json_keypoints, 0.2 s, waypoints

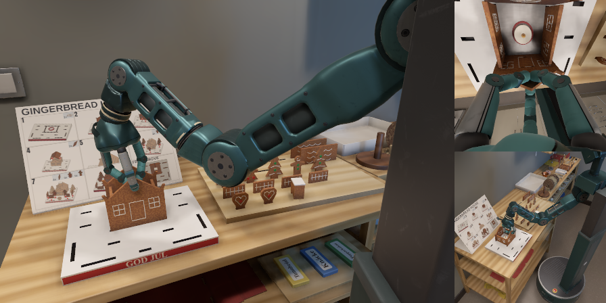R 314 463 131, -1 -18 -98, -13 -97 18, 4, tips 0 -8 150, 6 4 152, -13 7 152. Base. Camera -325 243 448, 93 0 -36, -1 -100 -2
{"arm": {"points": [315.5, 485.0, 248.9, 315.9, 474.8, 128.7, 312.8, 451.8, 133.0], "thumb": [0.0, -8.5, 150.1], "index": [6.2, 3.6, 151.6], "middle": [-12.7, 7.4, 152.4]}, "base": [0.0, 0.0, 0.000]}

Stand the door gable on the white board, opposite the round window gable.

{"arm": {"points": [315.3, 485.1, 243.3, 315.5, 473.1, 123.5, 312.9, 453.6, 127.1], "thumb": [0.0, -2.9, 147.2], "index": [-6.2, -3.5, 143.3], "middle": [2.3, -1.1, 143.8]}, "base": [-0.1, 0.0, 0.000]}
